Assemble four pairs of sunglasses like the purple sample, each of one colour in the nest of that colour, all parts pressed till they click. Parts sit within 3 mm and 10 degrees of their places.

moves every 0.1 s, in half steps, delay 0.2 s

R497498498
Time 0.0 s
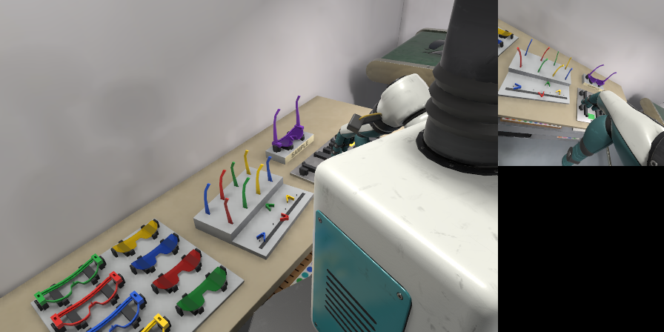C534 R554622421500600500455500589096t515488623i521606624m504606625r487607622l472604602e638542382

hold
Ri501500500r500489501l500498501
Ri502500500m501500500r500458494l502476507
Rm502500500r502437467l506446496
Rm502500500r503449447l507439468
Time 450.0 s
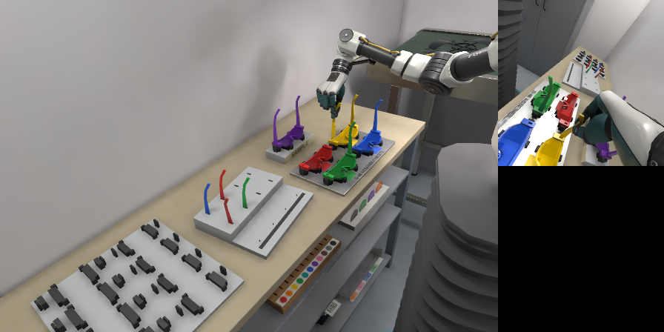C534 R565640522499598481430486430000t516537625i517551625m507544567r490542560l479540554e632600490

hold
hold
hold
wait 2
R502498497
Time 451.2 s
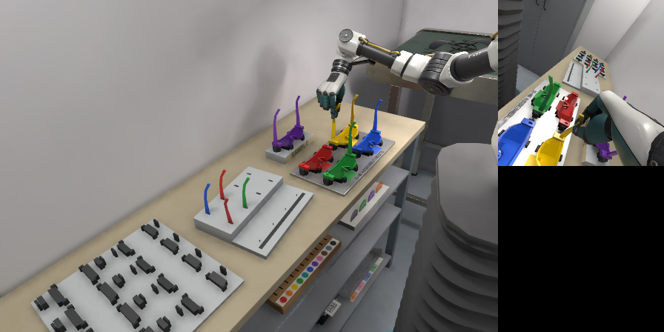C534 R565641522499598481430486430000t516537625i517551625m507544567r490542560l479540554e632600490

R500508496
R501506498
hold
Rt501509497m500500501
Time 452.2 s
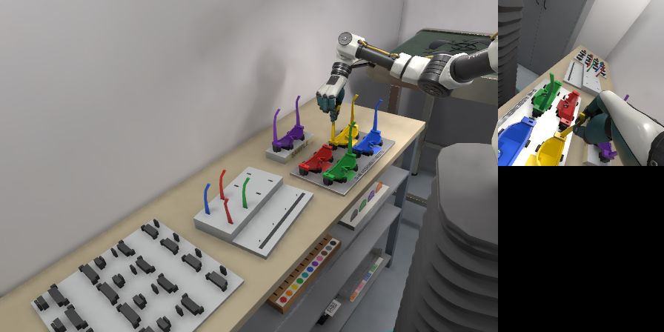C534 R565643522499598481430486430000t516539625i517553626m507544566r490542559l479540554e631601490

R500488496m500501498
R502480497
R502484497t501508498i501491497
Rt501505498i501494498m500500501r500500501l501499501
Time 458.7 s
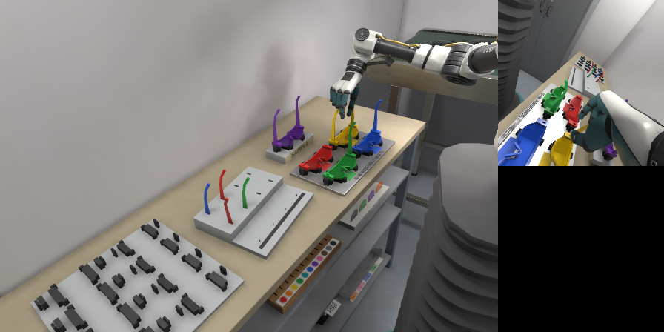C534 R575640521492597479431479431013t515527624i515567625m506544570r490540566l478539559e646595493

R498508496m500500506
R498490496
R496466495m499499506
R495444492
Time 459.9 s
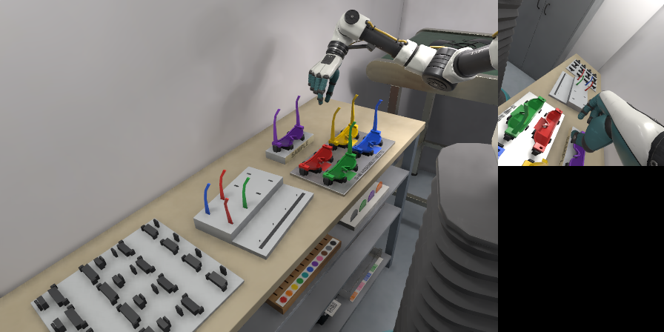C534 R551621512485598486435480427013t515527624i515566625m507543575r490540566l478539559e635597492

R408504420497504505500
R420514415496506500500
R445518428493506496500
R467518446494504494500
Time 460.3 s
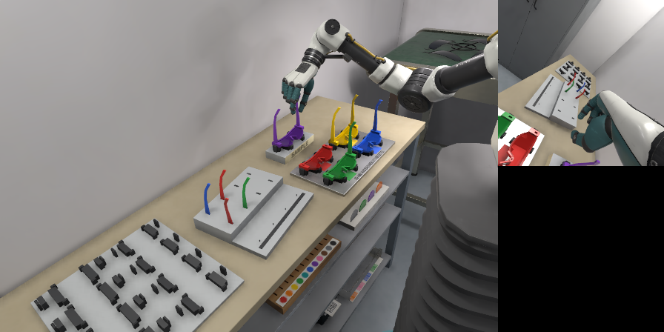C534 R529622496480597486435476428013t515527624i515566625m506543575r490540566l478539559e615607482

R487512471
R497502489
hold
hold
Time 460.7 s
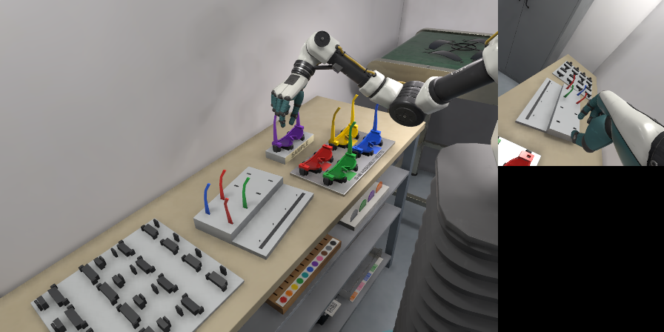C534 R522625486483597483432476430013t515527624i515566625m506543575r490540566l478539559e607612473

B501501501
B506506506
B516515516
B525524527
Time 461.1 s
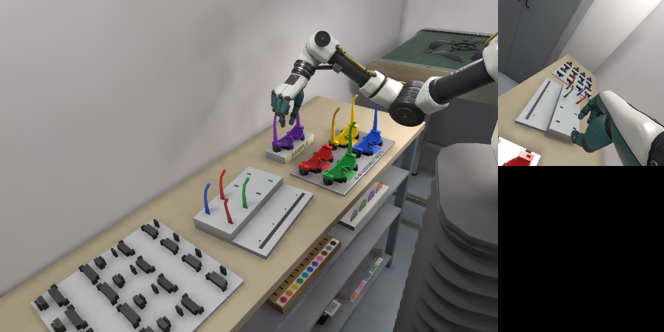C534 R522625486483597483433476430013t515527624i515566625m507543575r490540566l478539559e607612473

R486502492499500497500 B532531535
B536535538
B534534536
B529528531
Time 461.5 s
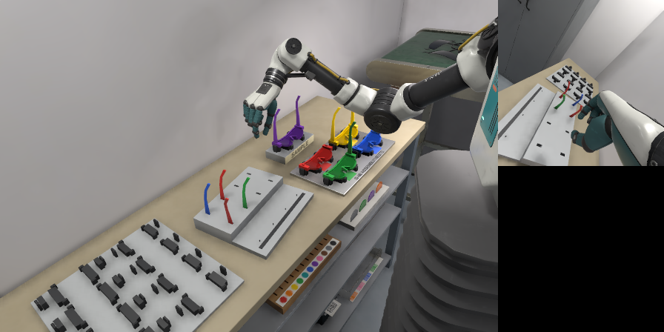C534 R498625470485597481439476425013t515527624i515566625m506543575r490540566l478539559e586613466

B520519521
B508508510
hold
hold
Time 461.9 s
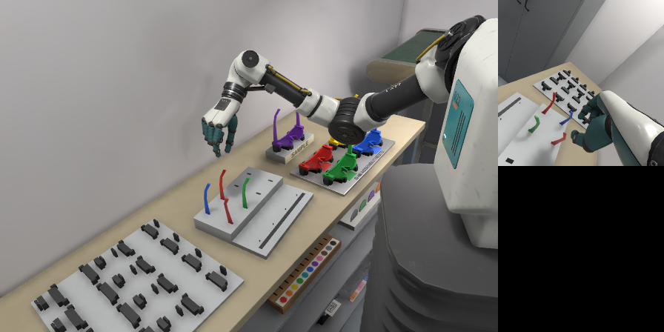C534 R475626453487597480445476420013t515527624i515566625m506543575r490540566l478539559e563612457

hold
hold
hold
hold
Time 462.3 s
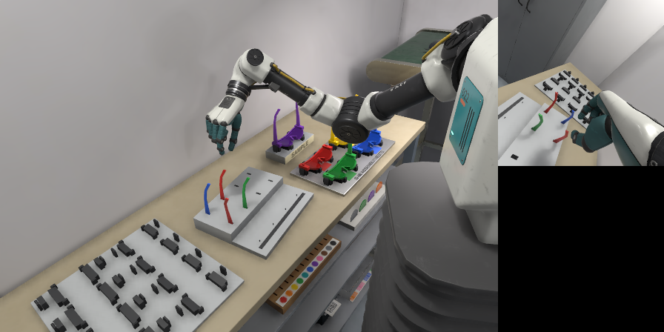C534 R478625455486597480445475420013t515527624i515566625m506543575r490540566l478539559e563612457

hold
hold
R504496500
R502500497
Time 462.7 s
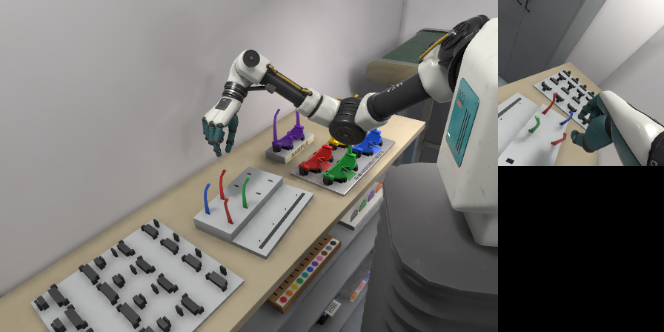C534 R476625454487597480445476420013t515527624i515566625m506543575r490540566l478539559e562612456

R497524493
R495552492502498501500
R494562494
R494560499
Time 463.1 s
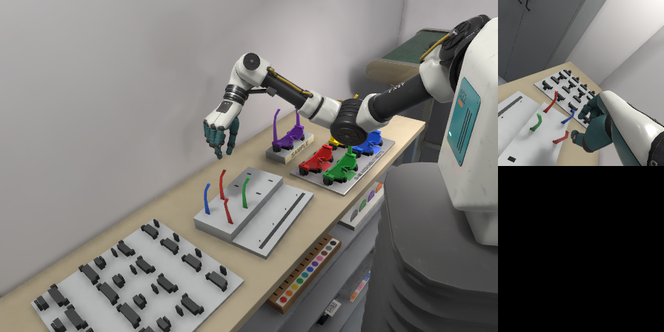C534 R476629454487597480445476420013t515527624i515566625m506543575r490540566l478539559e562613455

R491556499
R489550498
R487544499
R487540499
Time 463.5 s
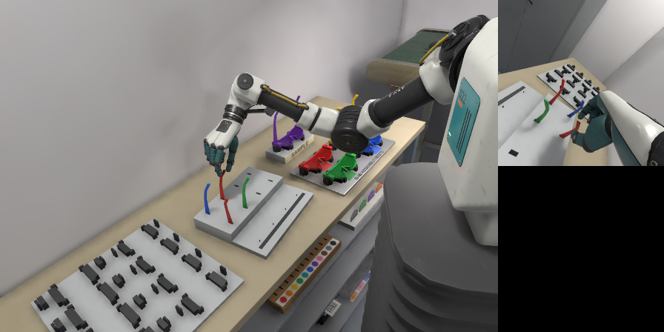C534 R474643454487597480446476419013t515527624i515566625m506543575r490540566l478539559e561616451

R492524498
R498506499
hold
hold
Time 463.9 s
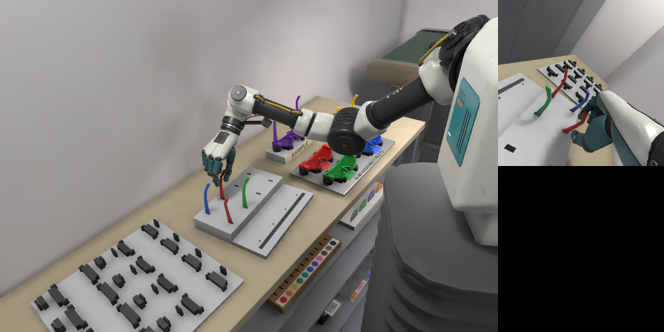C534 R472651454487597480446476419013t515527624i515566625m506543575r490540566l478539559e559616449

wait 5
R501494498
hold
R501496498
hold
Rt500504500i500497500
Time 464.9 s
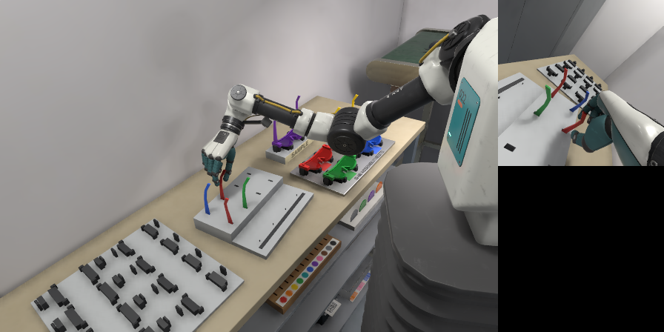C534 R472650455486597480446476419013t515527624i515566625m506543575r490540566l478539559e559616449

R499496495
R497494493t500504500i500497500
Rt500503500i500497500
R499496497t500503500i500497500
Rt500503500i500497500
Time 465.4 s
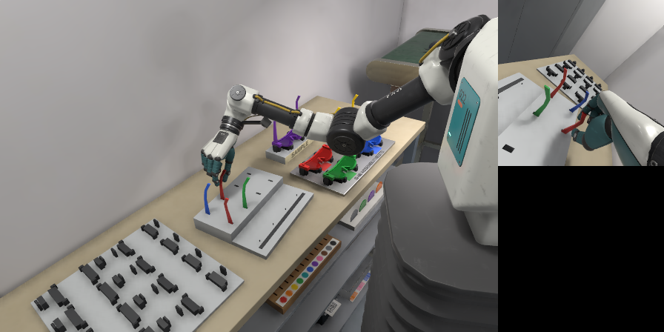C534 R471650454486597480446476419008t515531624i516564625m507543575r490540566l478539559e558616448

Rt499503500i500496500
Rt499503500
Rt499503500i500496500
Rt500504500i500496500
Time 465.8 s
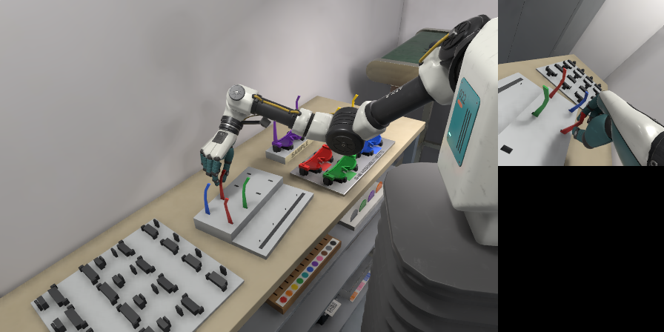C534 R471650454486597480446476419003t515534624i516560625m506543575r490540566l478539559e558615448

Rt500504500i500496500
Rt500498500i500496500
hold
Rt501504499i501497499m500500499
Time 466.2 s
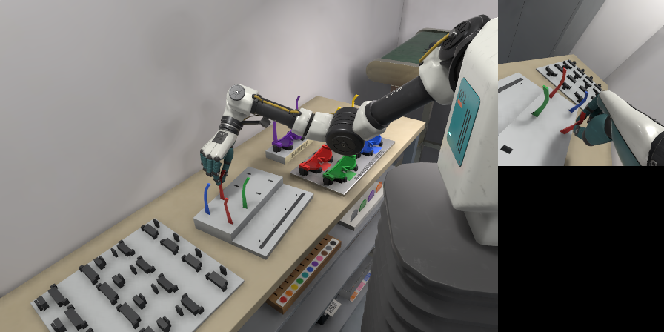C534 R471650454486597480446476419000t515538624i516556625m506543575r490540566l478539559e558615448

R502494497t501510497i501493497m500500497r500500497l501501498
R502482497
R502466497i501493497m500500497r500500497l501501497
R501456498t501507498m500500497r500500497
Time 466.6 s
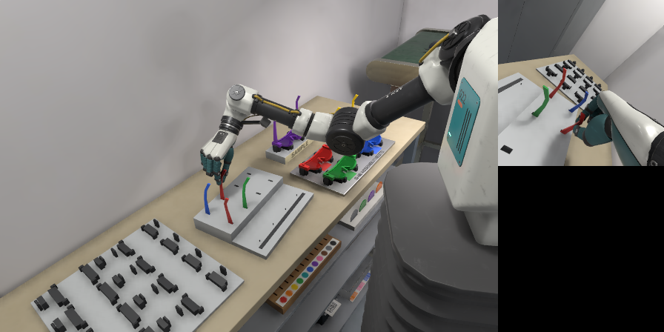C534 R471650454486597480446476419000t515538624i516554625m506543574r490540565l478539559e558615448

R501452498m500500497r500500497l500500498
R505448499m500500497r500500497l500500498
R513444501500498500500
R535460507498494499500m500500497r500501497l500501498
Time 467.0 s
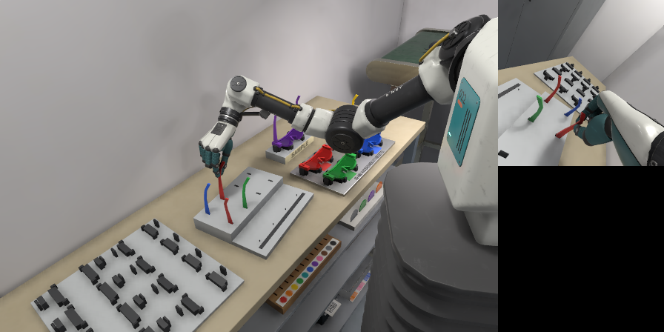C534 R471642454486597480446476419000t515539624i516554625m507544570r490540561l479540556e558614450

R557480513498490496500
R564494514498490496500m500500497r500501498l500501498
R555496514498492499500
R534496506498494499500m500500497r500501498l500501498
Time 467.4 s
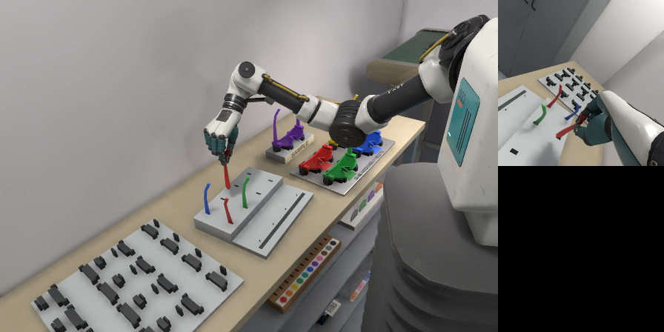C534 R478634456488597479449476417000t515539624i516553625m507544567r490541558l478541553e563614455

R512496500
hold
Rm500501499r499502499
hold
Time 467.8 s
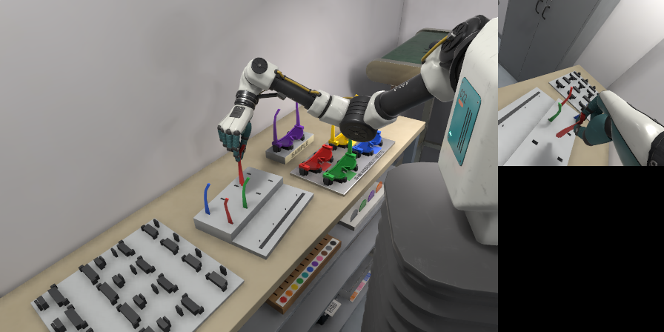C534 R486634458490597478452476416000t515539624i516553625m507544564r490541556l478542551e569614460

B498499492
B494498476
B489497460
B486496447
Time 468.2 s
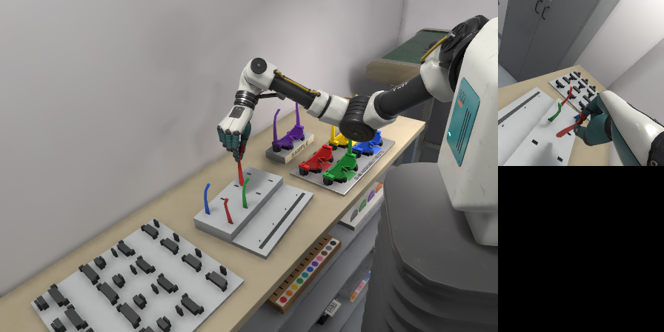C534 R486634459490597478451476416000t515539624i516553625m507545563r490543555l478542551e570613460

B484495439
B483495436
B484496441
B486496449
